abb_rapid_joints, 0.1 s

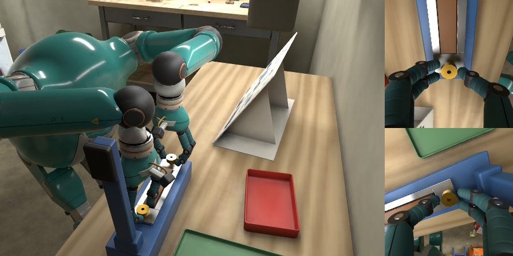R joints 142 79 -100 97 112 -88 137, 535 -262 95, 0 0 -100, -4 -100 0, 28, tips 0 -23 146, 12 22 146, -12 21 147. L joints 136 28 -76 78 -75 96 -87, 484 -90 93, 0 1 -100, -98 -21 0, 28, tips 0 23 145, 12 -22 147, -12 -22 146. Torso joints 325. Base. Camera 859 -596 588, -44 71 -55, 84 54 2
T_ROB_R: MoveAbsJ [142.4,79.2,-99.8,96.8,112.3,-88.3,136.6], vmax, fine, tool0;
T_ROB_R: g_MoveTo 27.9;
T_ROB_R: Set_thumb [0.0,-23.3,145.5];
T_ROB_R: Set_index [11.5,21.9,146.4];
T_ROB_R: Set_middle [-11.5,21.4,146.9];
T_ROB_L: MoveAbsJ [136.2,28.4,-75.6,78.3,-74.8,95.8,-87.3], vmax, fine, tool0;
T_ROB_L: g_MoveTo 27.5;
T_ROB_L: Set_thumb [0.0,22.5,145.3];
T_ROB_L: Set_index [11.5,-21.9,146.5];
T_ROB_L: Set_middle [-11.5,-22.3,146.2];
Set_torso [325.4];
Set_base [0.0,0.0,0.0];

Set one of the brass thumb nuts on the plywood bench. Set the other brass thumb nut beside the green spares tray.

T_ROB_R: MoveAbsJ [142.8,79.1,-100.5,96.7,112.5,-87.9,157.2], vmax, fine, tool0;
T_ROB_R: g_MoveTo 19.7;
T_ROB_R: Set_thumb [0.0,-18.3,145.5];
T_ROB_R: Set_index [11.5,17.5,146.4];
T_ROB_R: Set_middle [-11.5,16.2,146.9];
T_ROB_L: MoveAbsJ [135.1,28.4,-73.8,78.6,-76.3,97.0,-107.6], vmax, fine, tool0;
T_ROB_L: g_MoveTo 21.2;
T_ROB_L: Set_thumb [0.0,20.9,145.3];
T_ROB_L: Set_index [11.5,-17.1,146.5];
T_ROB_L: Set_middle [-11.5,-18.5,146.2];
Set_base [0.0,0.1,0.0];
